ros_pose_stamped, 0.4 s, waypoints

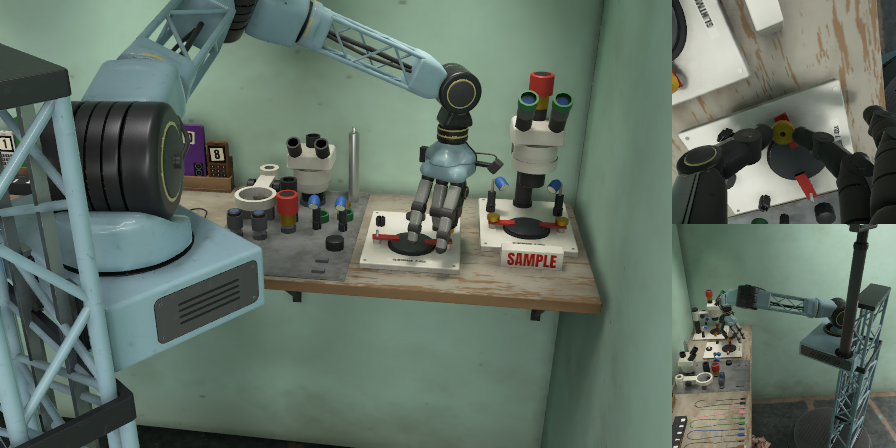R 803 95 70, 0 0 -100, -96 -26 0, 21, tips 0 -24 176, 30 95 177, 0 19 178, -30 94 176. Base. Camera -305 -753 717, 62 66 -43, 73 -69 -1
pose: {position: {x: 0.8032, y: 0.0950, z: 0.0701}, orientation: {x: 0.795, y: -0.607, z: 0.000, w: 0.002}}
gripper: {position: 0.0205}
thumb: {thumb_x: 0.0000, thumb_y: -0.0244, thumb_z: 0.1757}
index: {index_x: 0.0303, index_y: 0.0947, index_z: 0.1766}
middle: {middle_x: 0.0000, middle_y: 0.0194, middle_z: 0.1776}
ring: {ring_x: -0.0303, ring_y: 0.0944, ring_z: 0.1763}
base: {forward: 0.0000, left: 0.0000, turn_left: 0.000}

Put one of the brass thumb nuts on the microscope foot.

pose: {position: {x: 0.8032, y: 0.0947, z: 0.0611}, orientation: {x: 0.795, y: -0.607, z: 0.001, w: 0.002}}
gripper: {position: 0.0056}
thumb: {thumb_x: 0.0000, thumb_y: -0.0149, thumb_z: 0.1728}
index: {index_x: 0.0303, index_y: 0.0946, index_z: 0.1766}
middle: {middle_x: 0.0000, middle_y: 0.0055, middle_z: 0.1724}
ring: {ring_x: -0.0303, ring_y: 0.0940, ring_z: 0.1764}
base: {forward: 0.0002, left: 0.0000, turn_left: 0.000}
